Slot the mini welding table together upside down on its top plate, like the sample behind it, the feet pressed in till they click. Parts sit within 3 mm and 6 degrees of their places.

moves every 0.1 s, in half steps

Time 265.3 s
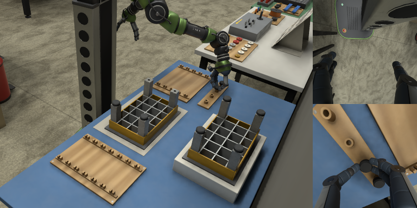C537 R596695558500600500455500589022t500481645i512519646m488521647e509607567 L472686677491599504411490545126t500575645i512426647m488426647e428581691

R497468500t500519492
R497442500
R497418500
R498396499
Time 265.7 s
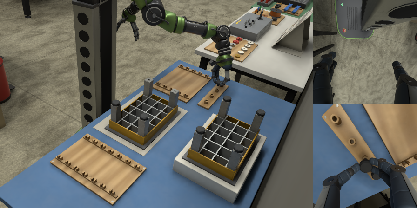C537 R596685558500600500455500589022t500481645i512519646m488521647e505609567 L472686677491599504411490545126t500575645i512426647m488426647e428581691

R497384498t500521491i500482493m500480493
R489378492502500501500t500524489i500480492m500478491
R478380482t500526487i500478491m500476490
R452396464
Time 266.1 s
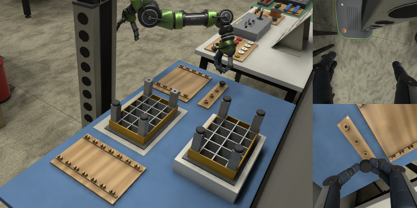C537 R595666557500600500455500589021t500481644i512519646m488521647e501611566 L472686677491599504411490545126t500575645i512426647m488426647e428581691

R428420442t500525488
R404450425500500503500
R390474413502500504500
R382490407
